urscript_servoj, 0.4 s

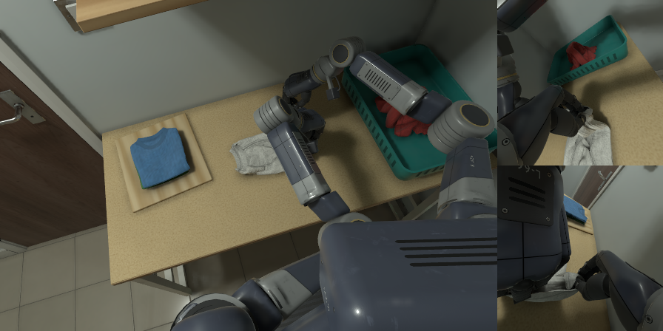R joints 27 82 -78 54 102 -68 -46, 628 -110 936, 0 0 -100, 38 92 0, 0, tips 17 47 121, 18 61 127, 4 52 124, -12 49 122, -28 52 110. L joints -64 75 73 78 -35 -92 -73, 504 -106 935, 0 0 -100, -37 93 0, 0, tips 15 -44 121, 20 -58 125, 4 -56 124, -13 -52 122, -28 -54 109. Torso joints 537. Base. Camera 86 115 1687, 46 -4 -88, -26 -96 -9
servoj([0.4794, 1.4391, -1.3606, 0.9464, 1.7882, -1.1924, -0.8052]) # right
rq_move(255) # right
set_thumb([0.017, 0.047, 0.121]) # right
set_index([0.018, 0.061, 0.127]) # right
set_middle([0.004, 0.052, 0.124]) # right
set_ring([-0.012, 0.049, 0.122]) # right
set_little([-0.028, 0.052, 0.110]) # right
servoj([-1.1254, 1.3067, 1.2808, 1.3582, -0.6130, -1.6087, -1.2666]) # left
rq_move(255) # left
set_thumb([0.015, -0.044, 0.121]) # left
set_index([0.020, -0.058, 0.125]) # left
set_middle([0.004, -0.056, 0.124]) # left
set_ring([-0.013, -0.052, 0.122]) # left
set_little([-0.028, -0.054, 0.109]) # left
set_torso([0.537])
set_base([0.000, 0.000, 0.0000])

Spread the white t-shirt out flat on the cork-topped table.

servoj([0.3926, 1.4493, -1.3637, 0.9329, 1.7626, -1.1601, -0.7318]) # right
set_thumb([0.019, 0.072, 0.107]) # right
set_index([0.020, 0.035, 0.116]) # right
set_middle([0.004, 0.045, 0.121]) # right
set_little([-0.028, 0.051, 0.110]) # right
servoj([-1.0725, 1.3015, 1.2860, 1.4343, -0.6075, -1.6981, -1.3560]) # left
set_thumb([0.019, -0.070, 0.107]) # left
set_index([0.020, -0.038, 0.116]) # left
set_middle([0.004, -0.048, 0.120]) # left
set_ring([-0.013, -0.051, 0.122]) # left
set_base([0.000, 0.000, 0.0001])
